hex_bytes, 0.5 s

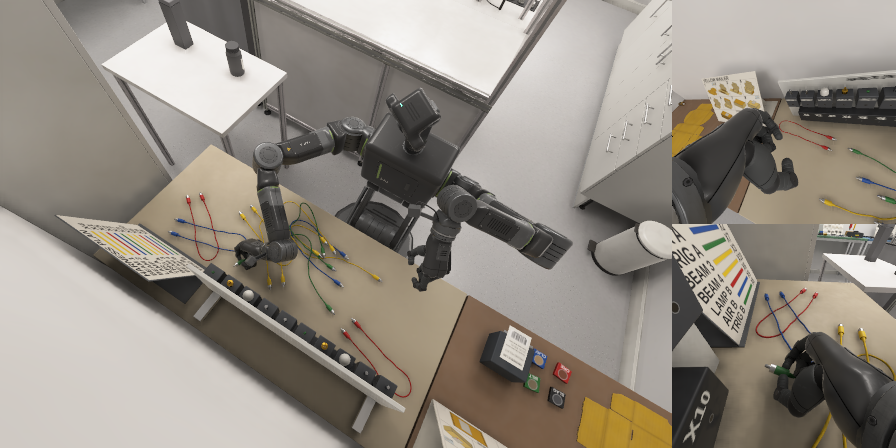R -238 1088 365, -42 85 -33, -62 0 78, 0, tips 18 35 106, 19 57 108, 7 44 66, -10 40 59, -21 40 54. L 269 780 249, -28 96 -2, -7 0 100, 19, tips 17 -23 106, 17 -70 107, 6 -44 74, -10 -40 66, -21 -39 59. Base. Camera 1105, 8 89 44, 100 -9 0

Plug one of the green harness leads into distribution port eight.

84A7FB79A800800800FFF80080080080080080080180E7D67F58157E87FD8107E7800800800800800800CE0800800800800800800800800800800800800800800800800800800
